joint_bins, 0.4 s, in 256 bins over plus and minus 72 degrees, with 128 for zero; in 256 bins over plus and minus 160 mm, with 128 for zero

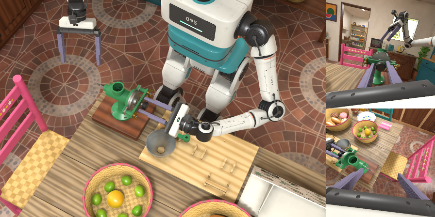R joints 63 61 -26 114 -94 102 18, 477 -293 279, 43 25 -87, 44 -90 -5, 128. L joints 27 35 -38 99 -56 48 -57, 458 -14 164, 10 -99 -2, -93 -10 34, 41. Torso joints 315. Base. Camera 1127 524 1664, -41 -27 -87, -55 84 -1

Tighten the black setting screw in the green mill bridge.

128 128 128 128 128 128 128 255 138 136 112 128 144 120 203 2 128 128 128 128
